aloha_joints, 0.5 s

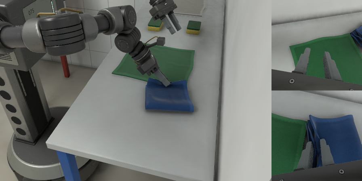R joints 107 15 -105 96 -70 -27 -34, 670 -105 872, 68 1 -74, 30 -91 27, 17. L joints 109 34 -93 104 -61 -15 -48, 657 143 959, 64 -31 -70, -46 -89 -3, 30. Torso joints 553. Camera 772 -848 1446, -21 74 -64, 96 28 0
[1.903, 0.595, -1.627, 1.815, -1.064, -0.267, -0.845, 0.27, 1.869, 0.262, -1.838, 1.682, -1.222, -0.467, -0.595, 0.15, 0.553]

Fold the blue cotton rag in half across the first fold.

[1.906, 0.594, -1.626, 1.815, -1.066, -0.265, -0.843, 0.27, 1.997, 0.228, -1.854, 1.727, -1.234, -0.351, -0.490, 0.29, 0.552]
